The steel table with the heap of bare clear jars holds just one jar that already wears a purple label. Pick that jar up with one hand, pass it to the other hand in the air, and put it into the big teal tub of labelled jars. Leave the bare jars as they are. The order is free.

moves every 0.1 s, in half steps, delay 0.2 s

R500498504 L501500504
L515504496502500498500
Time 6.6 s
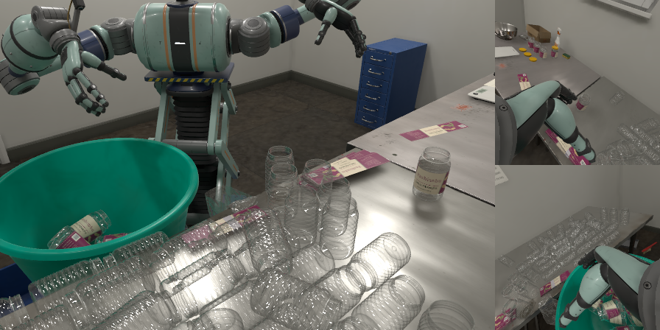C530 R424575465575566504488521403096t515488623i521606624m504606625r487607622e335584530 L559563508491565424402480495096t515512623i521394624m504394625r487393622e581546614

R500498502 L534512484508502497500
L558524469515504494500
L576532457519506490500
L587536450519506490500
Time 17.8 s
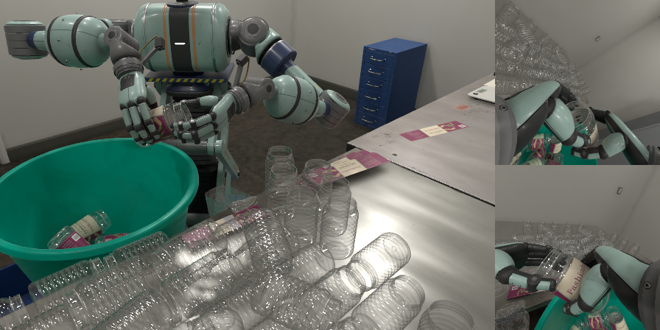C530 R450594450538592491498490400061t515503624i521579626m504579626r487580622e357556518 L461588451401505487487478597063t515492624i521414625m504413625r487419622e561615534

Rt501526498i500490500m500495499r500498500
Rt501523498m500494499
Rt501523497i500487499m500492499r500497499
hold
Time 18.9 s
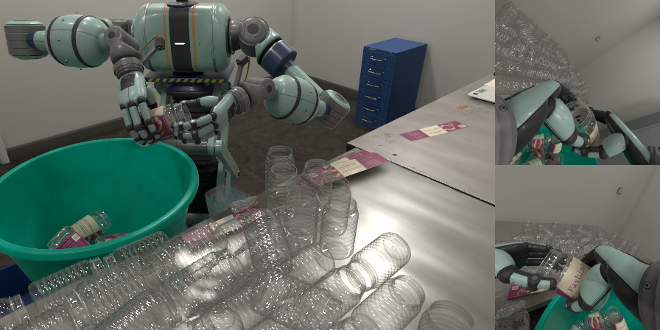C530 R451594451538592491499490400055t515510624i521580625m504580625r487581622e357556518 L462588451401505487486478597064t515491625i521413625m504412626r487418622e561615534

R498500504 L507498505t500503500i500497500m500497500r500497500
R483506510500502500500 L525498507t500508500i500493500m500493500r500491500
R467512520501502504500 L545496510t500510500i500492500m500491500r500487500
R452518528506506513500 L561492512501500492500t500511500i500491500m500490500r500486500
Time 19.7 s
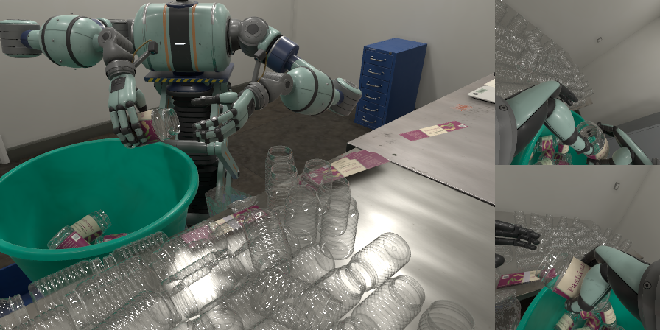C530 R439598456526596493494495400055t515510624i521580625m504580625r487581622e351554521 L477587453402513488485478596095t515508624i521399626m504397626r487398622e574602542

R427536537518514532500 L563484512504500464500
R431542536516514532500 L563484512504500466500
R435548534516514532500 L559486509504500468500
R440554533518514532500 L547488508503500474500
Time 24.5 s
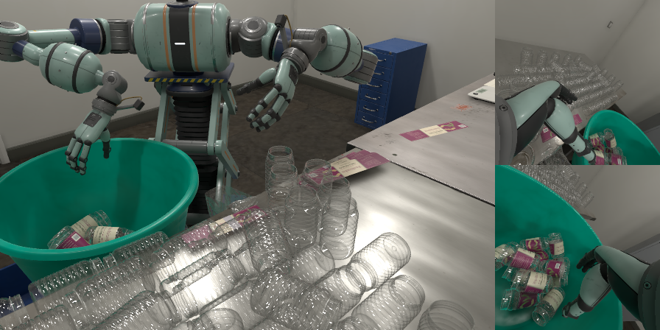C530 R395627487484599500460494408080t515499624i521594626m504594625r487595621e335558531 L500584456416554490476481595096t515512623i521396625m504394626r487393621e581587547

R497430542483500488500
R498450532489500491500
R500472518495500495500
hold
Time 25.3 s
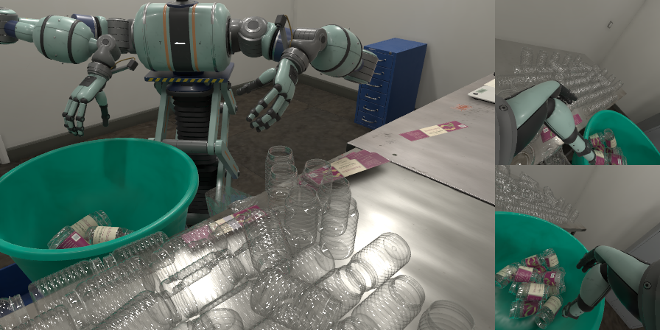C530 R394612496495599487459486410080t515499624i521594626m504594625r487595621e327551541 L500584456416554490476481595096t515512623i521396625m504394626r487393621e581586547

hold
hold
hold
hold
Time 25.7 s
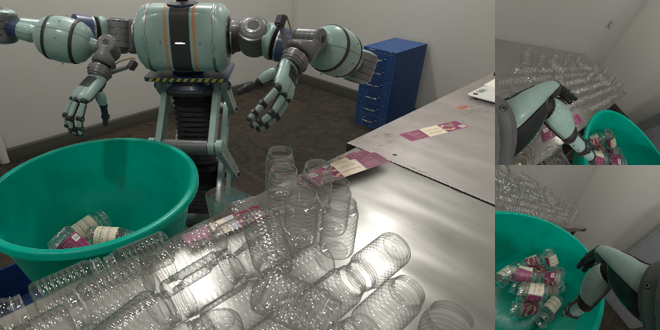C530 R394612496494599487459486410080t515499624i521594626m504594625r487595621e327551541 L500584456416554490476481595096t515512623i521396625m504394626r487393621e581586547

hold
hold
hold
hold
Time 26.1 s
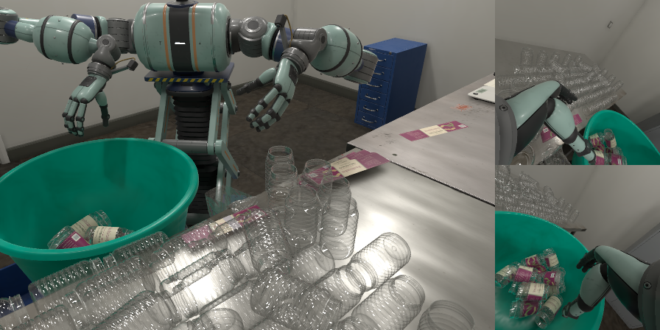C530 R394612496494599487459486410080t515499624i521594626m504594625r487595621e327551541 L500584456416554490476481595096t515512623i521396625m504394626r487393621e581586547

done
